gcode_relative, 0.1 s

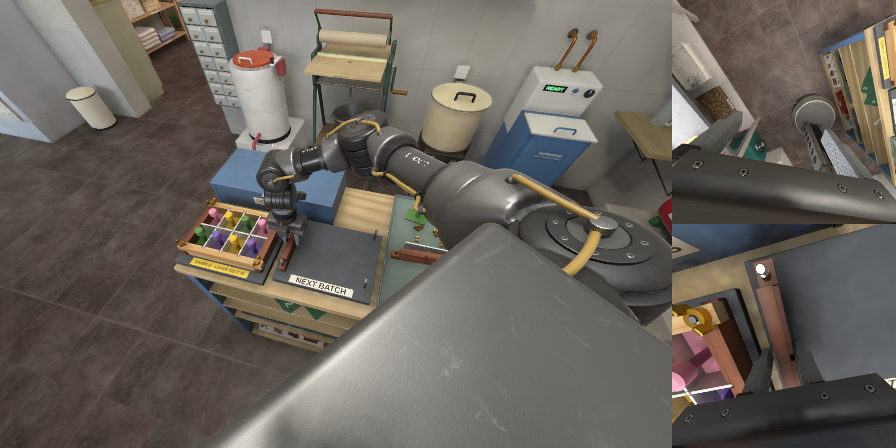R 567 -199 914, 0 0 -100, -78 -63 0, 32. L 414 481 1359, 0 0 -100, 0 -100 0, 110. Base. Head -36 53. Camera 110 -44 1606, 49 -36 -80, -59 -81 0

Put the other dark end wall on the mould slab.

T1 G91 G1 X-0.1 Y0.4 Z10.5 A0.0 B0.0 C0.0 S29.2
